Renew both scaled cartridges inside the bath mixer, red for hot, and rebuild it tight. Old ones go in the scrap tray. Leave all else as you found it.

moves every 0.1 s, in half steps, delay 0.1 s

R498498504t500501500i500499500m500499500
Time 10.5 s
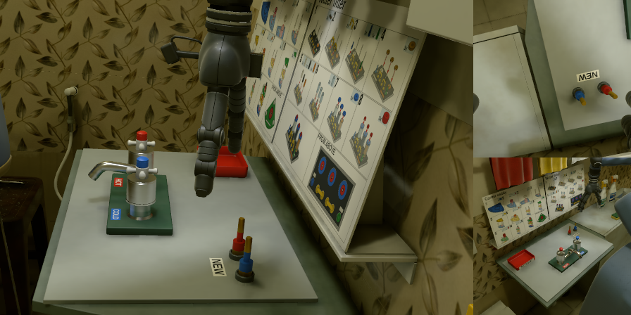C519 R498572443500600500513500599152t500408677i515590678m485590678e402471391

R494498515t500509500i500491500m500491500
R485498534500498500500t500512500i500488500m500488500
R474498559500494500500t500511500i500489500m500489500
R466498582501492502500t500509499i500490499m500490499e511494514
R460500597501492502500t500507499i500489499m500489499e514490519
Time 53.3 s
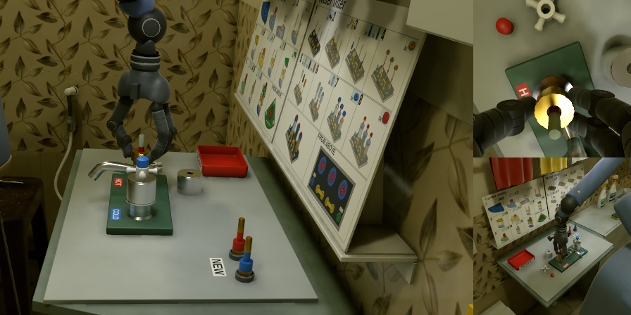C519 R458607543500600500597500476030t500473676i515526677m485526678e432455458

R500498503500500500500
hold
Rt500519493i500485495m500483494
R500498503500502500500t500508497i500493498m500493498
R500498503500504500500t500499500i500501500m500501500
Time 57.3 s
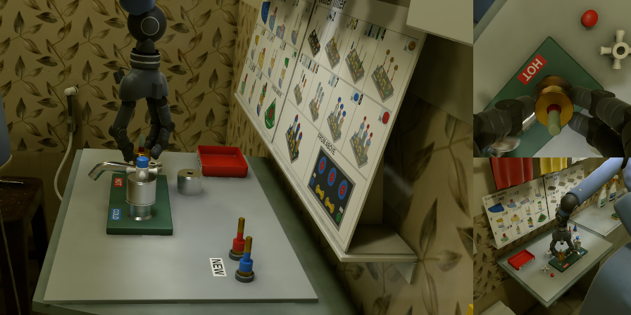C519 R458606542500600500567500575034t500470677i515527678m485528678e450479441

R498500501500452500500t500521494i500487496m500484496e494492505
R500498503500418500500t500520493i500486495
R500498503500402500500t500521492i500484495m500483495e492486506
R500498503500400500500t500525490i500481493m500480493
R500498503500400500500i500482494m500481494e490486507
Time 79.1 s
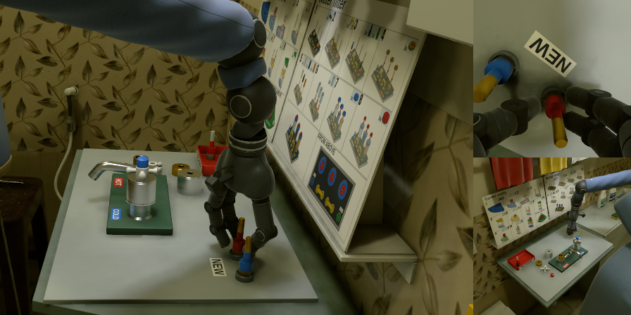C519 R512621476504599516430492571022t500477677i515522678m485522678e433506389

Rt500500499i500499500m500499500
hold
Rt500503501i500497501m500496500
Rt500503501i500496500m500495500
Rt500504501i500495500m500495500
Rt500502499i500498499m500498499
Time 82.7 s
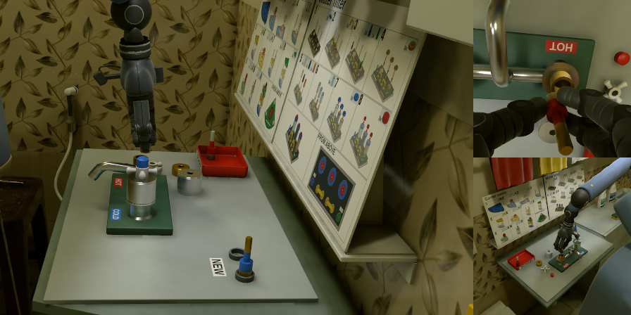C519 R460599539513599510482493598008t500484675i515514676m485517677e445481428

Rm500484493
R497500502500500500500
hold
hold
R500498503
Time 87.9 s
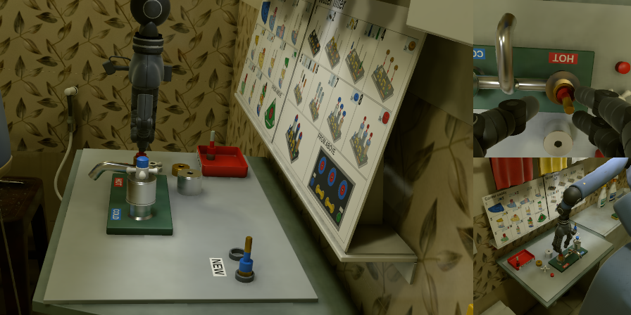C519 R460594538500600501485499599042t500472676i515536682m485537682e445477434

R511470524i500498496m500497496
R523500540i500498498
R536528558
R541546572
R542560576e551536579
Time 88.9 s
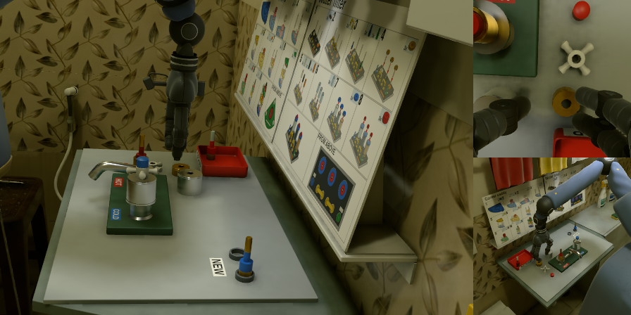C519 R477611567499600499485500599046t500465676i515534678m485534678e460486464

R508520521
R500506507
hold
hold
R500510503
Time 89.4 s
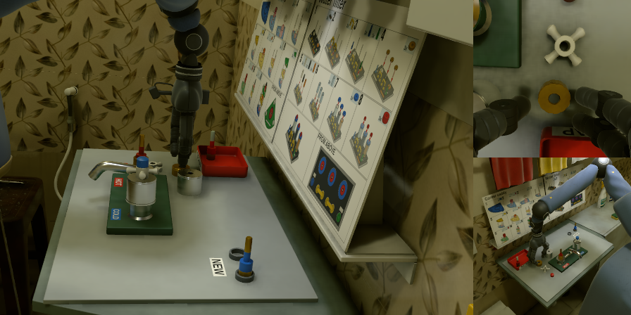C519 R479616570500600500485500599046t500465676i515534678m485534678e464491469

R498522504
R498528504
R500530503t500504500i500496500m500496500
R498526501t500505500i500495500m500495500
R497518502t500504500
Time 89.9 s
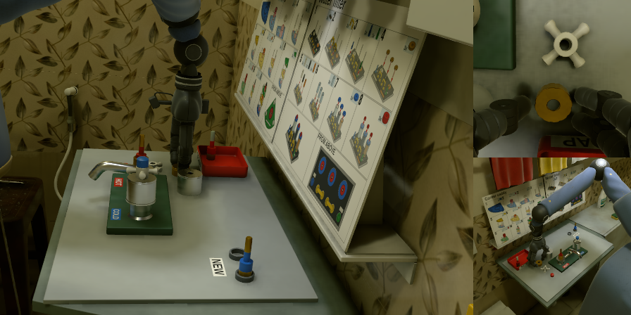C519 R479622570500600500486500599043t500467676i515532678m485532678e466495470

R497506502t500506499i500496499m500495499
Rt500501500i500499500m500499500
hold
Ri500501500
Rt500508498i500494499m500494499
Rt500518494i500487496m500487496
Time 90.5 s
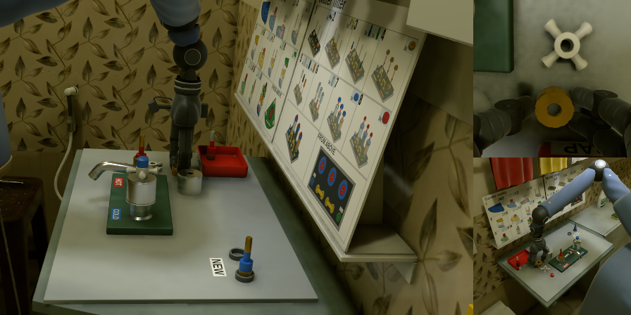C519 R479624570500600500486500599035t500471676i515529678m485528678e467496470

Rt500524491i500482494m500481494
hold
Ri500482494m500481494
Rt500522492
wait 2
R498484501e496488501
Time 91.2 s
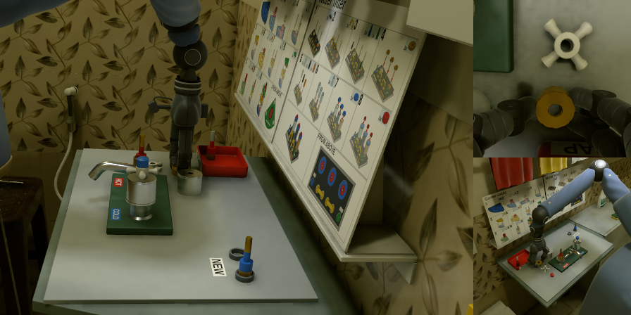C519 R479624570500600500485500599030t500474676i515527677m485526677e467496470

R498468501500496500500e489476498
R498448501500478500500
R497438500500458500500
R499438498500432500500
R498446497500414500500e466446501
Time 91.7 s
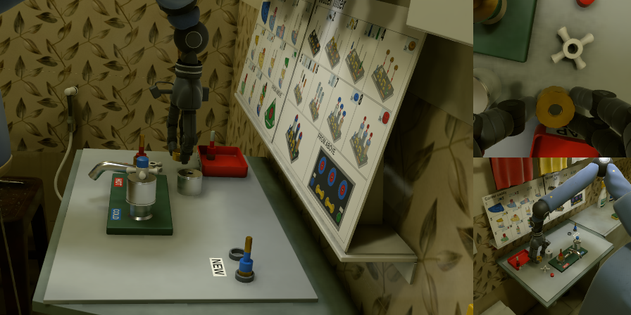C519 R478613570500600500464500593030t500474676i515527677m485526677e463489469

R496452495500404500500e462442503
R494452495500402500500e461446501
R492452493500402500500e462450496
R492454489500404500500e461450494
R488456484500402500500e458450491
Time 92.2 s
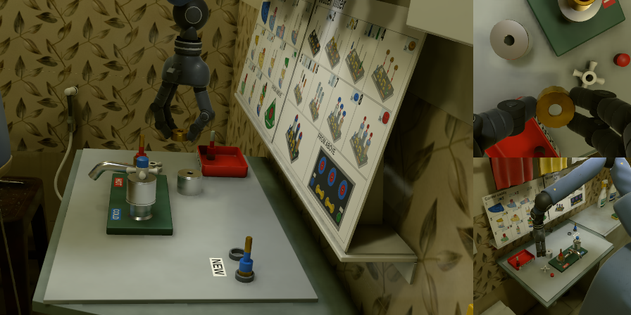C519 R477600568500600500405500532030t500474676i515527677m485526677e452474469

R485458484501400502500e456450491
R483460480501400502500
R481462474500398500500
R476468471500398500500e452456483
R476472468500398500500e450458480
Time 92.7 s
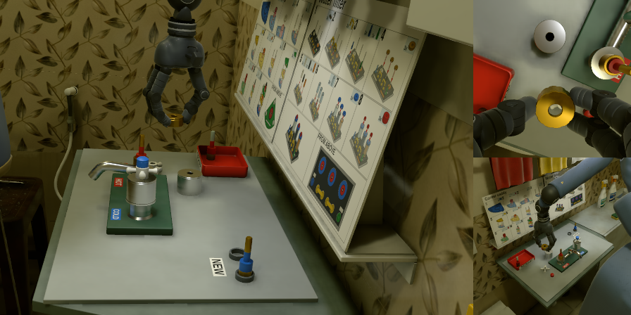C519 R473590562500600500418500443030t500474676i515527677m485526677e440460466

R472478466500398500500e454464479
R473484463501398502500e457468475
R471490461501398502500e459470475
R470496460500398500500e460474477
R470498460500398500500e463476477
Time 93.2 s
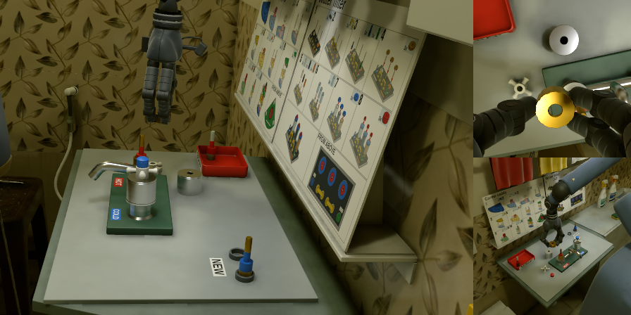C519 R466587552500600500498500400030t500474676i515527677m485526677e427450460

R471502461500400500500e466480478
R473506463500400500500e468482481
R473510463500402500500e471486481
R473510463500402503500e474488482
R476510468500416503500e481492484
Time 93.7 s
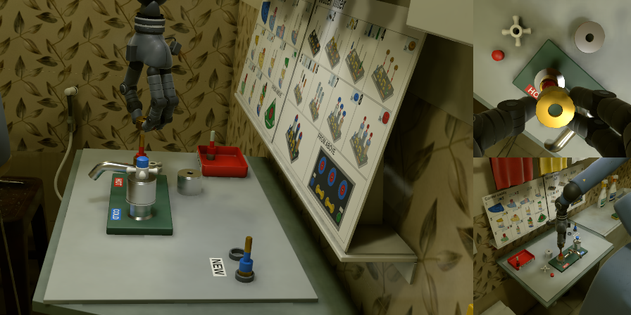C519 R459589541500600500578500438030t500474676i515527677m485526677e417444455

R483510478500436500500e487496490
R492506489500462500500
R496500498
hold
hold
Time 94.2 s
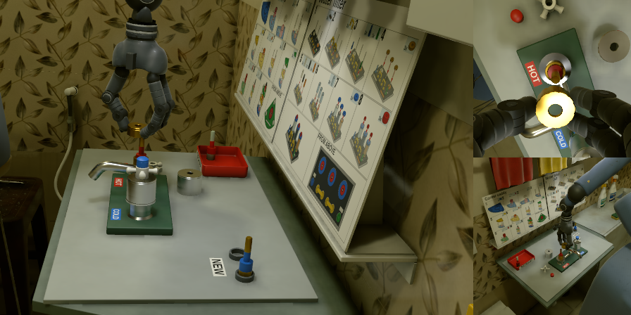C519 R456591536499600500596501473030t500474676i515527677m485526677e414442452

R501498514
R505498526
R507498532
R507502530
R503516520
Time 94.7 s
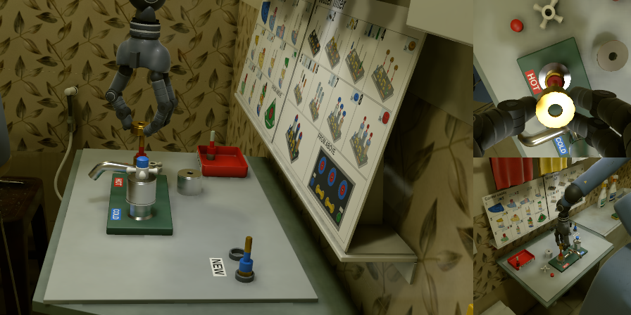C519 R458591541499600500596501473030t500474676i515527677m485526677e416443456

R500528510
R498524504e517508510
R498512501
R497504502
R497504502
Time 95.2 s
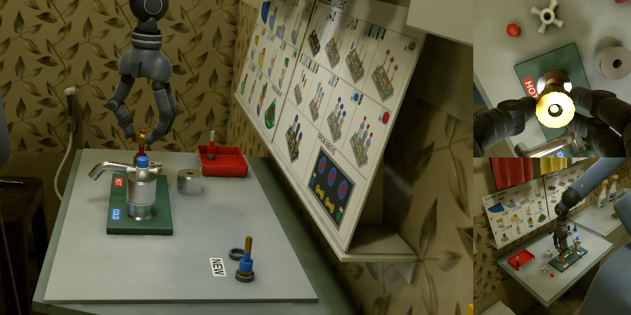C519 R458596543499600500596501473030t500474676i515527677m485526677e420445460

R498504501
R498504501
hold
hold
hold
R500510503
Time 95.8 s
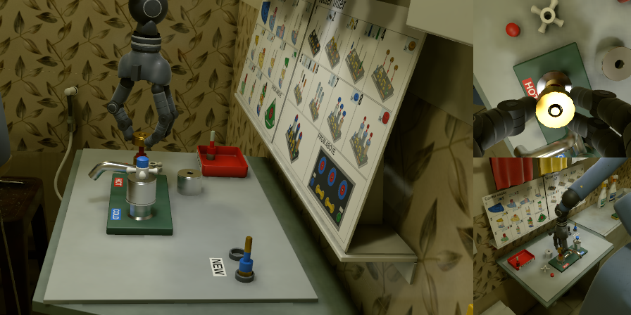C519 R458598543499600500596501473030t500474676i515527677m485526677e421445460

R500522503
R498528501
R498526501
R497520502
R497514502
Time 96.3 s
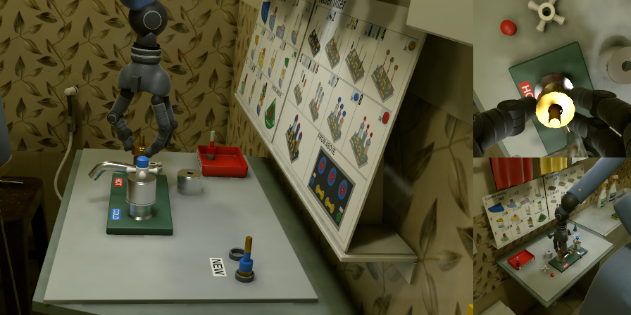C519 R458604543499600500596501473030t500474676i515527677m485526677e426449461

hold
hold
R500506503499514498500
R500510503499534498500e513510500
R500510503500562500500e517516492
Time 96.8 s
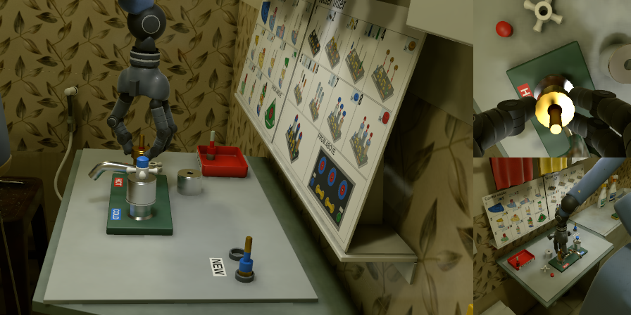C519 R458606543500600500594500466030t500474676i515527677m485526677e427449462

R500508503500588500500e519520486
R501500504500600500500e520520483
R501500504500600500500
R501500504500600500500e520520483
R500500503500602500500
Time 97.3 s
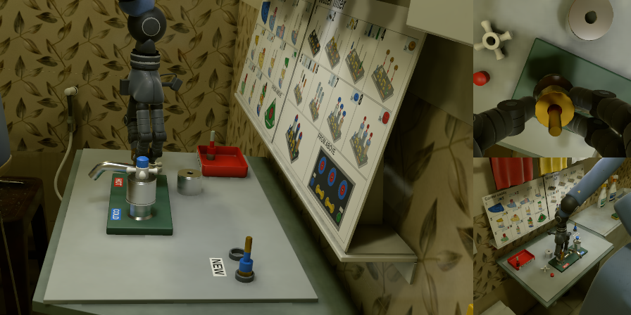C519 R458607543500600500541500409030t500474676i515527677m485526677e431453459

R500500503500602500500e518520484
R500500503500602500500
R500500503500600500500e518520487
R500502500500602500500
R498500501500602500500e516520485
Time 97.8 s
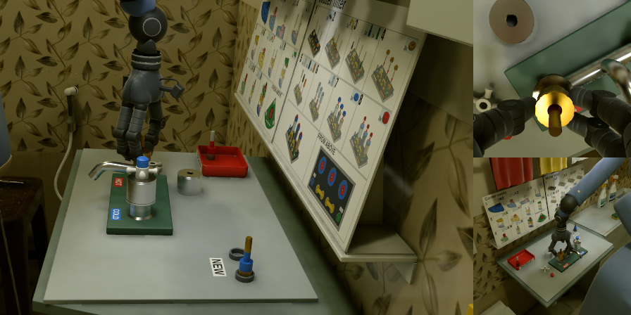C519 R459607543500600500452500412030t500474676i515527677m485526677e435457455

R498500501498602501500
R497500500498600501500e516522485
R497500500500602500500
R497500500499602498500e514520485
R496500498499600498500e512518489
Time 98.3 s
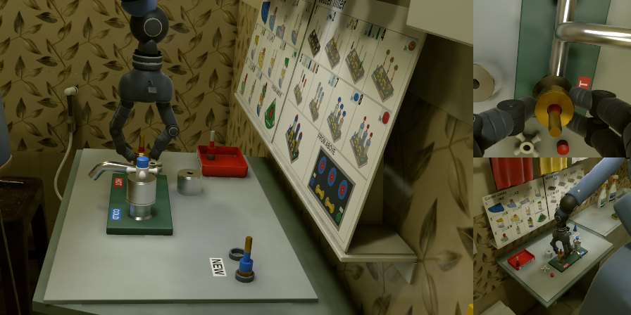C519 R459607543500600500401500486030t500473676i515526677m485525677e438462451

R496500501500600500500e513518488
R494500499500602500500i500484496
R494500499498602501500e515520486
R494502499498602501500
R493502500500600500500e512520489
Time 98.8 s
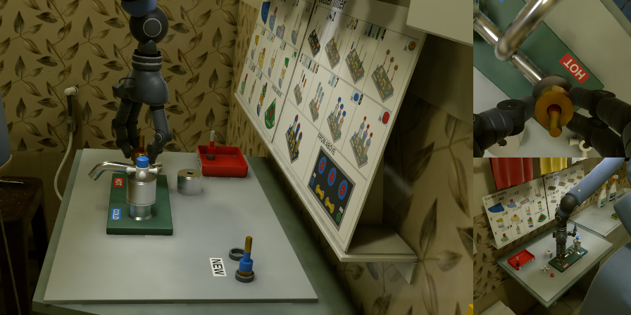C519 R459607542500600500429500571030t500473676i515526677m485525677e441466448

R493500500499598498500
R493500500497598500500e514518492
R492502503498598501500e514520492
R492502503500596500500e513518490
R492500503500596500500e513520490
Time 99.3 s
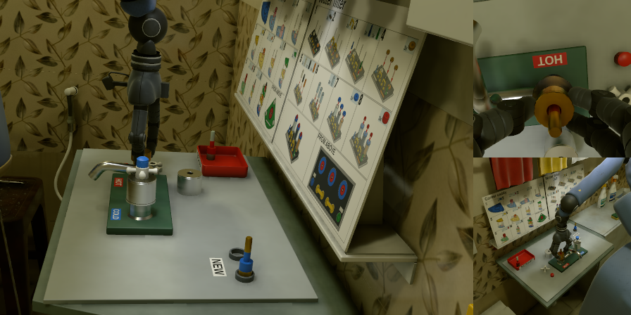C519 R459607542500600500511500599030t500473676i515526677m485525677e444470445

R492500503498596501500e512520493
R492502503498578501500t500513496i500491498m500490497e510516497
R494502505498540501500t500501500i500499500m500499500e507510500
Rt500499500i500501500m500501500e506506501
R495502504498498501500t500497500i500502500m500502500
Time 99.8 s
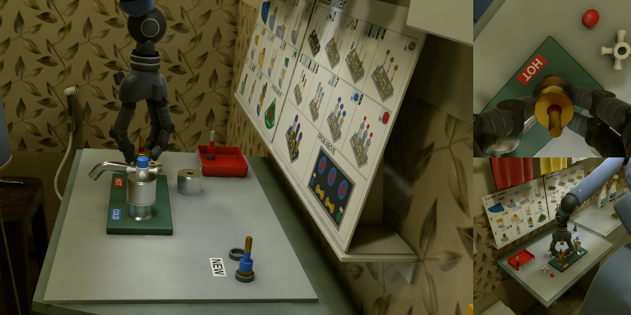C519 R458607542500600500566500575032t500472676i515527677m485526677e446473444

R497500502500478500500t500497500i500503500m500502500
R498498501500442500500
R500498500500414500500i500501500m500501500e492490503
R498498501500406500500
R500498503500404500500e490486507
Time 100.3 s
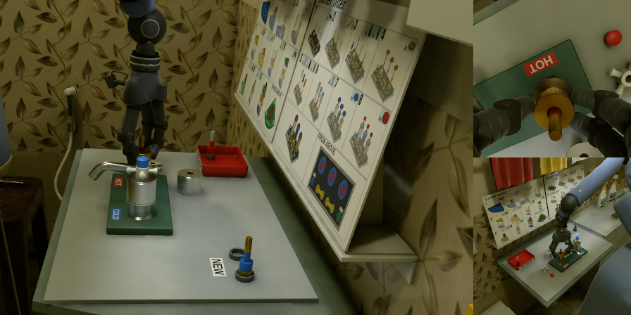C519 R458607542500600500527500596038t500469676i515530677m485530678e445472445

R501498502500404500500
R501496502500404500500e490486507
R500498503500404500500t500499500
R501498504500402500500i500501500m500501500e492486509
R501498504500404500500t500499500e489484508
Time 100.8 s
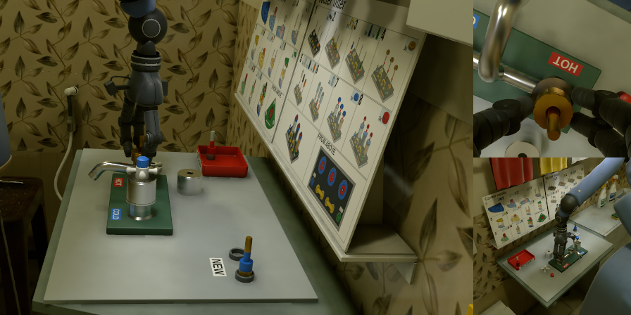C519 R459607542500600500435500576039t500468677i515530677m485530678e442467448

R500496503502404499500t500499500
R500498503500404500500e490486507
R500498503500404500500
R499498506500404500500e491484512
R498498504501402502500m500501500
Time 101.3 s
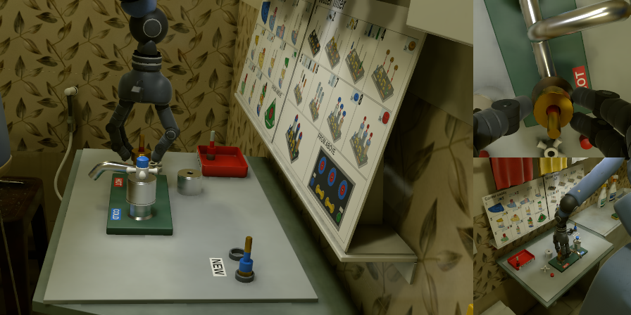C519 R459607543500600500400500506041t500467677i515531677m485531678e440464450

R498498504501400502500e488486511
R498498504502400499500
R495496504502400499500e487484512
R497498502500400500500
R497498502500400500500e490486513
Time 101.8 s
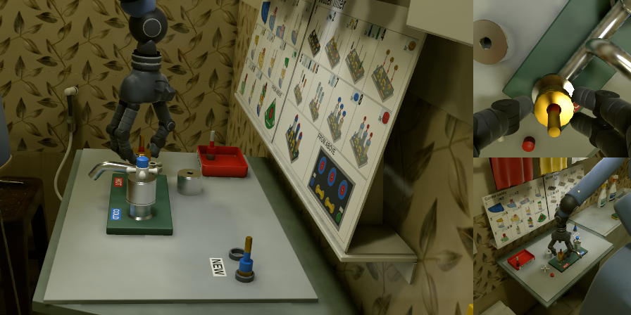C519 R459607543500600500435500424041t500467677i515531677m485532678e436459454

R498498504500400500500
R497498502500400500500e487484512
R497498502501398502500
R497498502501400502500e486486511
R498498501502400499500
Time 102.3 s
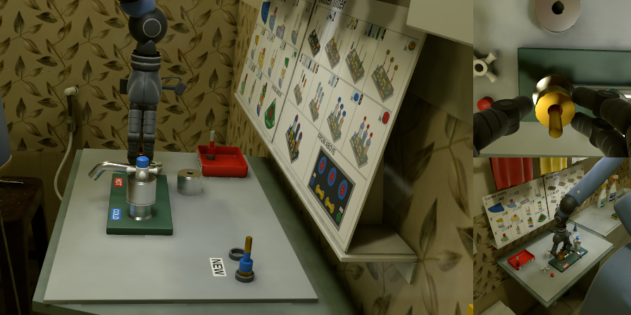C519 R458607543499600500521500402041t500467677i515531677m485532678e433455458

R496498501502400499500e486484511
R496496501500402500500
R498496501500404500500t500505500i500496500m500496500e488486514
R498498501501404502500
R497498500501410502500t500505500m500496500e488490511
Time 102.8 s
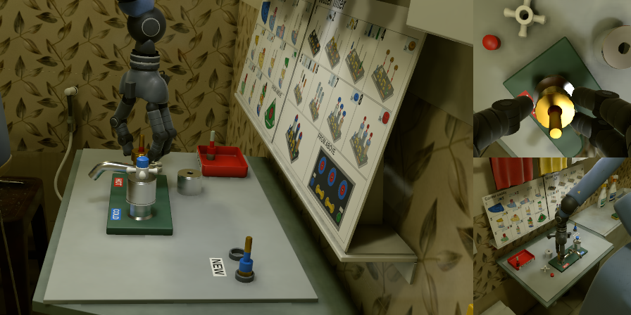C519 R458607543500600500590500456038t500469677i515529677m485530678e429450461

R498500501500444500500t500505500i500501500m500501500
R498500501499478498500t500504499i500498500m500498500
Rt500512496i500490498m500491498
Rt500520492i500483495m500482495
Rt500523491i500481494m500481494
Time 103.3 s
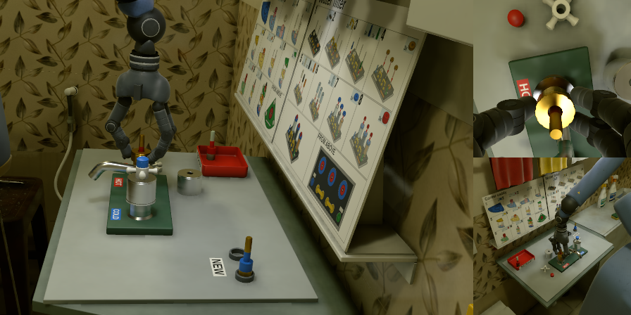C519 R458607543500600500599500490032t500473676i515528678m485528678e427449464

Rt500524491i500481494m500481494
hold
hold
R500498503500516500500
R500498503500536500500
R500498503500562500500
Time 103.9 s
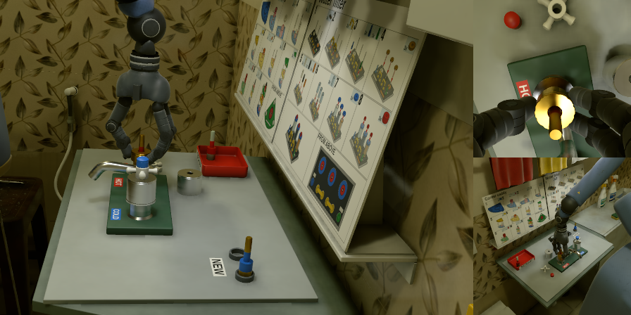C519 R458607543500600500598500482030t500474676i515526677m485527678e427449463

R498498504500586500500e514516485
R500498503500598500500
R500498503499598498500e518516487
R500498503497598500500
R500498503498600501500e516516488
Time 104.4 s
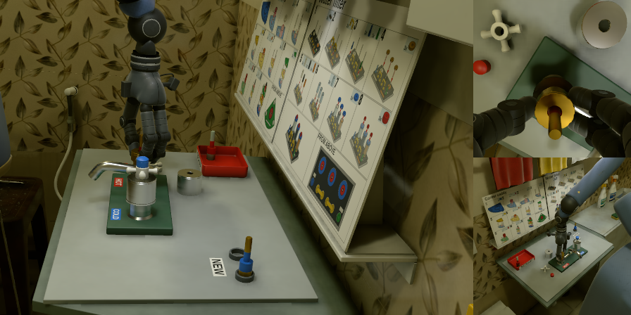C519 R458607543500600500555500417030t500474676i515526677m485527678e431453459

R498498501500598500500
R498498501499598498500e515518484
R498498501499600498500
R498498501500600500500e515518486
R498500501500598500500
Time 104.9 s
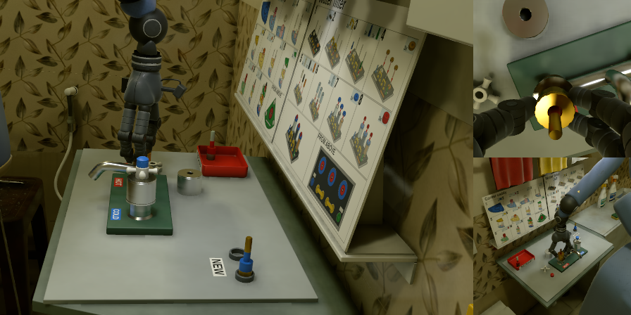C519 R459607543500600500468500405030t500474676i515527678m485527678e435457456

R497498502497598500500e514518489
R496498501498598501500e513518488
R496498501498598501500
R496498501500598500500e515520486
R496498501499598498500
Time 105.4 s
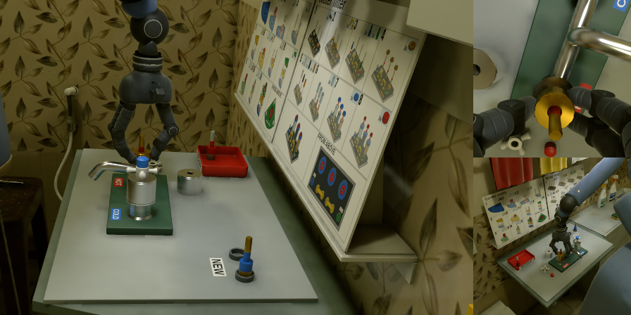C519 R459607543500600500406500467030t500474676i515526678m485527678e438461452

R496498501497598500500e514518489
R494500502498598501500
R494498502498600501500e513518488
R494498502500600500500
R494500502500598500500e513518488
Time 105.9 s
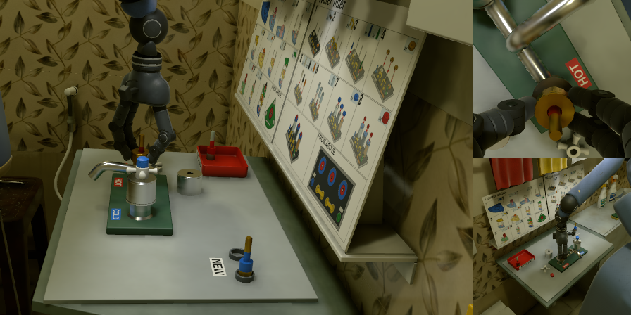C519 R459607542500600500416500554030t500474676i515526678m485526678e441465449

R494498502500598500500
R494498502498598501500e513518490
R495500504498598501500
R494498505500598500500e510518490
R494498505500598500500e509516488
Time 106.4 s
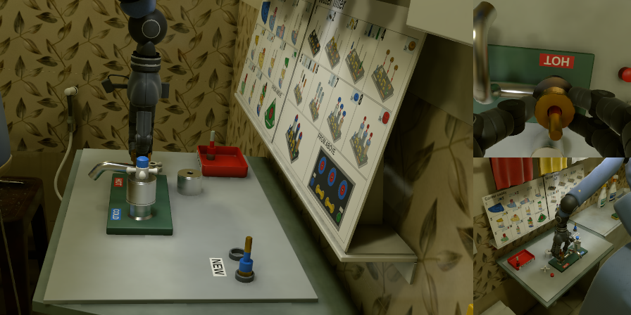C519 R459607542500600500491500600030t500474676i515526678m485526678e444470446

R494500505500600500500e511518492
R495498504498600501500e513520490
R495498504500580500500t500513495i500490497m500490497
R495498504500540500500t500501500i500499500m500499500
Rt500499500i500501500m500501500
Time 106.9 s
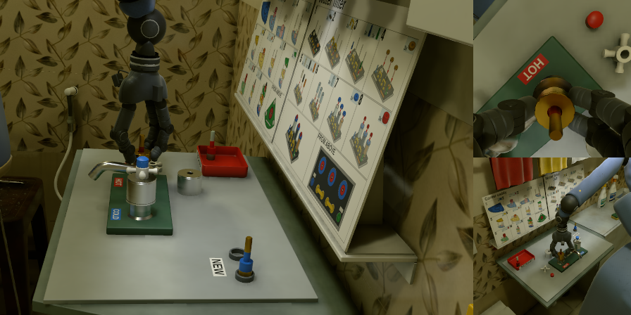C519 R458607542500600500566500575031t500474676i515527678m485527678e446474444

R497498502500496500500t500497500i500502500m500502500
R497500502500476500500t500496500i500503500m500503500
R500500503500442500500e495492504
R500498503500414500500i500502500
R500496503500404500500t500498500i500501500e490484507
